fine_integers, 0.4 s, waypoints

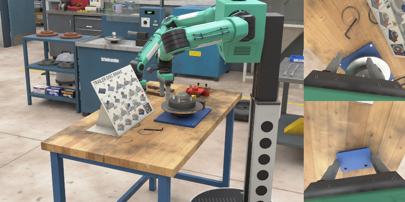R 588 -284 12, 0 0 -100, 99 -10 0, 83. L 430 137 166, 0 0 -100, 35 -93 0, 68. Base. Camera 489 2236 806, 0 -95 -30, -100 0 0
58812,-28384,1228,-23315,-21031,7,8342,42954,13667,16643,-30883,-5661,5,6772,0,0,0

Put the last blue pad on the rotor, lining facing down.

57372,-27466,3758,-23305,-21006,-5,7352,42953,13677,16634,-30920,-5681,-97,6772,-3,16,3
